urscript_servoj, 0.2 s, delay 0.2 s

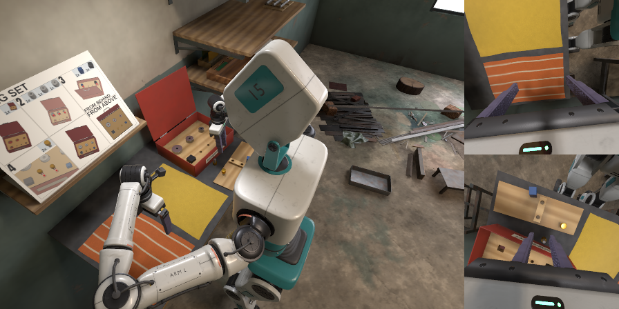R joints 97 56 -97 112 -83 91 -134, 400 -257 127, -10 -2 -100, -17 99 0, 42. L joints 111 58 -97 117 -75 95 -31, 390 250 211, 0 0 -100, -100 0 0, 128. Torso joints 373. Base. Camera -41 510 1039, 30 -60 -74, -88 -47 3
servoj([1.6954, 0.9807, -1.6999, 1.9521, -1.4470, 1.5916, -2.3473]) # right
rq_move(172) # right
servoj([1.9354, 1.0153, -1.6876, 2.0402, -1.3117, 1.6595, -0.5458]) # left
rq_move(0) # left
set_torso([0.373])
set_base([0.000, 0.000, 0.0000])

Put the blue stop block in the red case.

servoj([1.6646, 1.1971, -1.7225, 2.1775, -1.4883, 1.6075, -2.4093]) # right
servoj([1.9371, 1.0145, -1.6871, 2.0404, -1.3113, 1.6613, -0.5447]) # left
set_base([0.000, 0.000, -0.0001])
